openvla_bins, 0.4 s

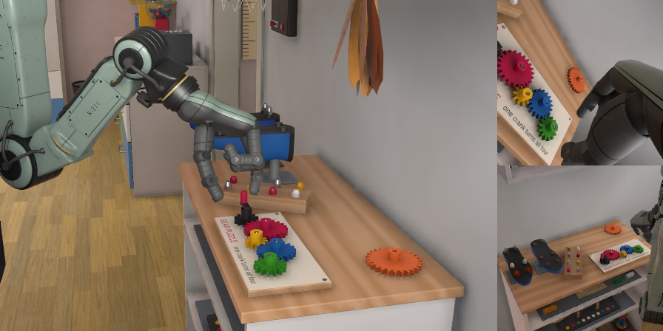R -21 36 1025, 16 99 -3, 94 -14 32, 26, tips 20 25 149, 20 87 150, 8 52 90, -13 48 79. Base. Camera 508, 1 -95 -32

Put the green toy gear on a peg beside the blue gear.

124 124 129 128 128 128 57 128 128 128 128 128 128 128 128 128 128 128 128 128 128 128
